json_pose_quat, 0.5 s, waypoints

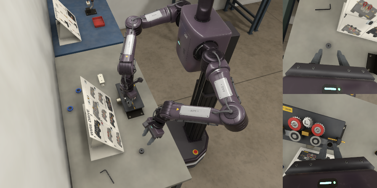R 459 69 109, 0 0 -100, -45 89 0, 22. L 407 355 120, 42 11 -90, 25 -97 0, 50. Base. Camera 551 923 1224, -12 -62 -77, -98 20 0
{"right": {"position": [0.459, 0.069, 0.109], "rotation": [0.000, 0.232, -0.973, 0.002], "gripper": 0.022}, "left": {"position": [0.407, 0.355, 0.120], "rotation": [0.027, -0.967, -0.124, -0.223], "gripper": 0.050}, "base": [0.000, 0.000, 0.000]}

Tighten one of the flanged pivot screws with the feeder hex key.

{"right": {"position": [0.459, 0.069, 0.116], "rotation": [0.000, 0.233, -0.972, 0.002]}, "left": {"position": [0.407, 0.354, 0.121], "rotation": [0.028, -0.966, -0.124, -0.223]}}
